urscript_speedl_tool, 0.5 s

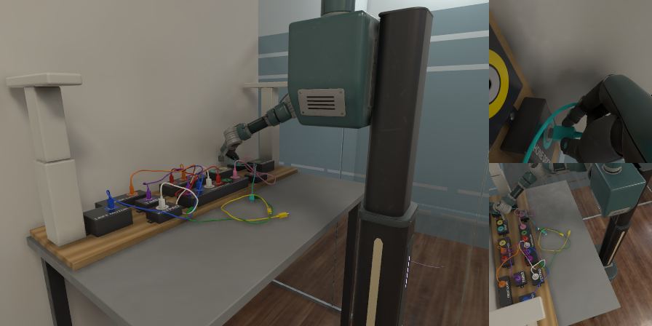R -53 324 1456, 43 68 60, -75 -10 66, 2, tips 9 35 124, 16 59 127, 6 45 63, -10 43 56, -22 42 51. Base. Camera 402, 0 23 97, 100 1 0

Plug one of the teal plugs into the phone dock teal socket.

speedl(in_tool([0.008, -0.010, 0.009, 0.03, -0.01, 0.03]), a=5)
rq_move(255)
set_thumb([0.000, 0.002, -0.001])
set_index([0.001, -0.002, -0.002])
set_middle([0.000, 0.000, 0.000])
set_ring([0.000, 0.000, 0.000])
set_little([0.000, 0.000, 0.000])
set_base([0.000, 0.000, 0.000])
